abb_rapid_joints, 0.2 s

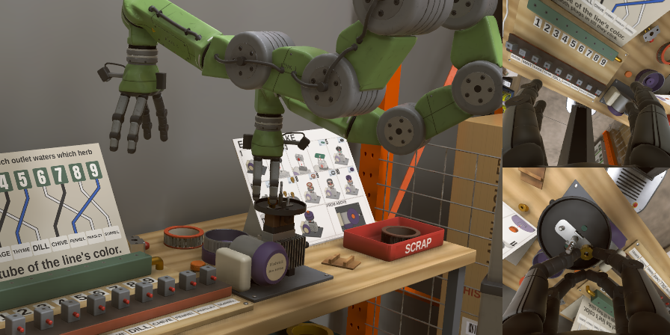R joints 1 -19 63 65 126 140 10, 470 -205 191, 0 0 -100, -43 90 0, 14, tips 19 -14 146, 18 16 146, -18 5 143, -18 -6 142. L joints -15 34 52 24 125 141 -121, 628 50 332, 0 0 -100, 14 -99 0, 126, tips 18 74 147, 18 -74 147, -18 -74 147, -18 74 147. Torso joints 847. Base. Camera -265 1408 635, 42 -88 -21, -90 -44 5
T_ROB_R: MoveAbsJ [0.9,-19.3,63.0,65.4,126.1,139.9,9.8], vmax, fine, tool0;
T_ROB_R: g_MoveTo 13.9;
T_ROB_R: Set_thumb [18.6,-14.1,145.8];
T_ROB_R: Set_index [18.4,15.8,146.0];
T_ROB_R: Set_middle [-18.4,4.6,142.6];
T_ROB_R: Set_ring [-18.4,-5.7,142.4];
T_ROB_L: MoveAbsJ [-15.1,33.8,51.8,24.0,125.2,140.9,-121.4], vmax, fine, tool0;
T_ROB_L: g_MoveTo 126.1;
T_ROB_L: Set_thumb [18.4,74.0,146.6];
T_ROB_L: Set_index [18.4,-74.1,146.5];
T_ROB_L: Set_middle [-18.4,-74.1,146.5];
T_ROB_L: Set_ring [-18.4,74.1,146.5];
Set_torso [847.5];
Set_base [0.0,0.0,0.0];

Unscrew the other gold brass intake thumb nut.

T_ROB_R: MoveAbsJ [0.0,-23.3,68.3,62.5,128.3,137.0,-18.1], vmax, fine, tool0;
T_ROB_R: g_MoveTo 0.0;
T_ROB_R: Set_thumb [18.5,6.3,136.5];
T_ROB_R: Set_index [18.4,-13.4,131.8];
T_ROB_R: Set_middle [-18.4,-14.4,131.3];
T_ROB_R: Set_ring [-18.4,13.7,131.2];
T_ROB_L: MoveAbsJ [-15.1,33.7,51.9,24.0,125.1,141.0,-121.5], vmax, fine, tool0;
Set_base [0.1,0.0,0.0];
